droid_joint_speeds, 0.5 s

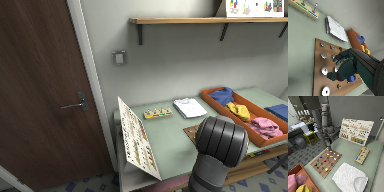R joints 36 18 -17 118 59 15 -66, 366 -334 867, 0 0 -100, 78 -63 0, 36, tips 13 15 105, 21 64 105, 5 63 105. Torso joints 491. Base. Camera 25 134 1483, 80 -22 -56, -27 -96 0

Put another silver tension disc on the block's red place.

[0.28, 0.11, 0.31, 0.03, 0.44, -0.13, -0.49, 0.55, 0.000, 0.000, 0.000, 0.000, 0.000, 0.000, 0.000, 0.000, 0.000, 0.000, 0.000, 0.000, 0.000]
